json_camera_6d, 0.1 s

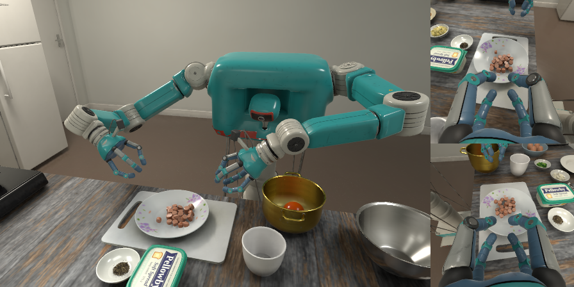R -228 71 803, 76 65 0, -63 74 -24, 32, tips 0 -22 123, 23 0 123, 0 23 123, -23 0 123. L 21 99 741, -78 54 32, -40 -82 42, 32, tips 0 22 123, 23 0 123, 0 -23 123, -23 0 123. Camera 551, 0 -90 -43
{"right": {"position": [-0.228, 0.071, 0.803], "rotation": [0.153, -0.181, -0.972, -0.630, 0.740, -0.236], "gripper": 0.032, "thumb": [0.000, -0.022, 0.123], "index": [0.023, 0.000, 0.123], "middle": [0.000, 0.023, 0.123], "ring": [-0.023, 0.000, 0.123]}, "left": {"position": [0.021, 0.099, 0.741], "rotation": [-0.486, -0.201, -0.851, -0.398, -0.815, 0.420], "gripper": 0.032, "thumb": [0.000, 0.022, 0.123], "index": [0.023, 0.000, 0.123], "middle": [0.000, -0.023, 0.123], "ring": [-0.023, 0.000, 0.123]}}

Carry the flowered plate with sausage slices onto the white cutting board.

{"right": {"position": [-0.227, 0.069, 0.802], "rotation": [0.154, -0.184, -0.971, -0.621, 0.746, -0.240], "gripper": 0.032, "thumb": [0.000, -0.022, 0.123], "index": [0.023, 0.000, 0.123], "middle": [0.000, 0.023, 0.123], "ring": [-0.024, 0.000, 0.123]}, "left": {"position": [0.021, 0.097, 0.742], "rotation": [-0.487, -0.199, -0.850, -0.397, -0.817, 0.419], "gripper": 0.032, "thumb": [0.000, 0.022, 0.123], "index": [0.023, 0.000, 0.123], "middle": [0.000, -0.023, 0.123], "ring": [-0.023, 0.000, 0.123]}}
